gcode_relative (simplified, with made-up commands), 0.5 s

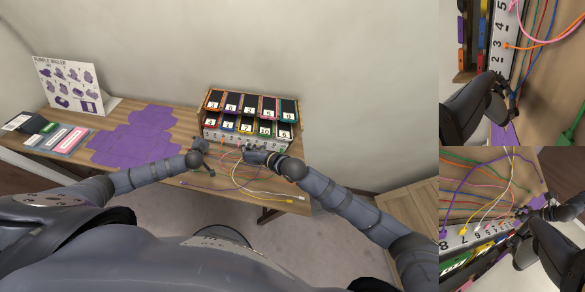R 507 -22 154, 93 31 -20, -37 76 -53, 0, tips 21 44 80, 18 47 124, 6 43 74, -10 41 66, -22 38 59. L 506 229 24, 26 52 -81, -93 36 -6, 4, tips 18 -33 106, 18 -60 108, 7 -45 65, -10 -42 57, -22 -41 52. Base. Head 14 55. Camera 120 17 667, 56 14 -82, 24 -97 0

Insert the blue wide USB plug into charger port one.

T1 G91 G1 X-0.4 Y2.0 Z-1.0
T2 G91 G1 X12.7 Y-7.5 Z7.0 A-0.5 B0.9 C-19.5 S0.0
T2 M100 (thumb) -0.6 -1.4 0.4
